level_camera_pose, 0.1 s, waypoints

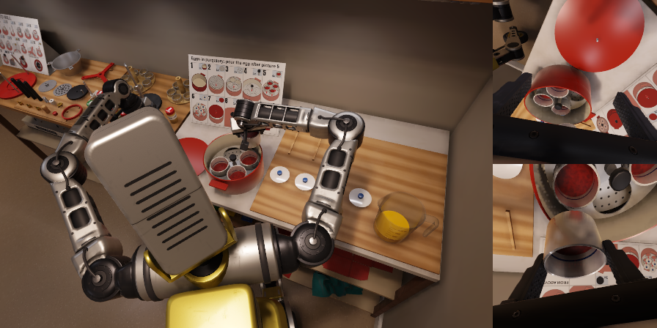R -79 789 704, -2 91 42, -100 1 -8, 72. L -392 734 686, 31 95 -2, 5 0 100, 110. Base. Camera 964, -9 81 58, 99 12 0
R480697426498591542400501492072 L402683422531595498505500600110 B500500500

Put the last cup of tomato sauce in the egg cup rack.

R467697427497591542400501491063
